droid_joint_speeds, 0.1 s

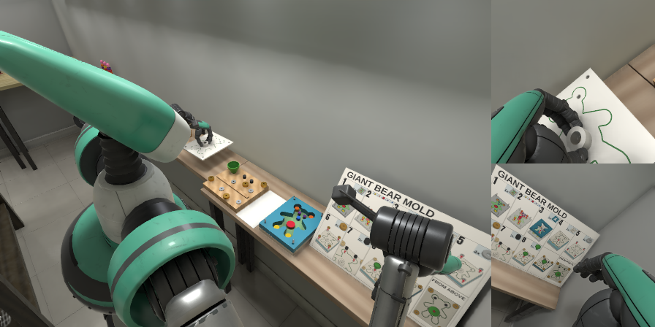R joints 2 66 46 128 79 -106 20, 338 -400 369, 0 0 -100, 100 0 0, 96, tips 15 -12 123, 21 106 124, 4 106 125, -13 107 122, -28 104 102. L joints 74 99 -92 95 84 -34 11, 417 569 109, 0 1 -100, -98 -17 0, 22, tips 15 -27 124, 24 -65 125, 5 -64 125, -10 -42 56, -22 -42 51. Torso joints 347. Base. Camera -12 -479 810, 42 68 -60, 83 -55 -3

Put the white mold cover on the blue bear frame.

[0.00, 0.00, 0.00, 0.00, 0.00, 0.00, 0.00, 0.00, 0.000, 0.000, 0.000, 0.000, 0.000, 0.000, 0.000, 0.000, 0.000, 0.000, 0.000, 0.000, 0.000, 0.000, 0.000, -0.09, -0.07, 0.11, 0.68, -1.00, -0.22, 1.24, 0.92, 0.000, 0.000, 0.000, 0.000, 0.000, 0.000, 0.000, 0.000, 0.000, 0.000, 0.000, 0.000, 0.000, 0.000, 0.000, 0.000, 0.000, 0.000, 0.00]
